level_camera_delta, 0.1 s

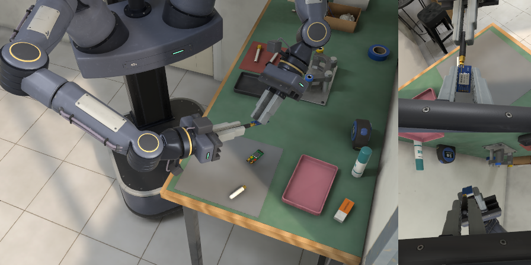R 52 706 607, 87 22 44, -46 8 88, 9. L 108 710 646, -56 58 -59, -49 34 80, 19. Camera 863, -4 76 65, 100 5 0

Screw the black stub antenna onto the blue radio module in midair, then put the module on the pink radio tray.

R500500500510503505492 L500500500500500500481
